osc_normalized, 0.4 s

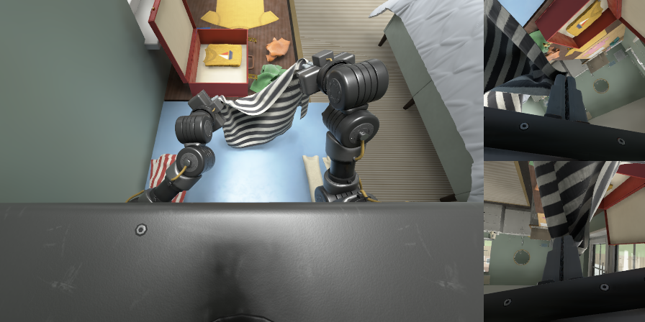R 545 -175 1241, 83 12 -54, -29 92 -26, 2. L 562 84 1095, 86 -16 -48, 48 57 67, 2. Base. Head 0 66. Camera 110 0 1617, 41 0 -91, 0 -100 0

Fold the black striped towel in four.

[0.003, -0.005, -0.005, -0.016, -0.003, 0.009, 0.98, -0.003, 0.009, 0.010, 0.011, -0.005, 0.006, 0.99, 0.000, 0.000, 0.000, 0.000, 0.000]
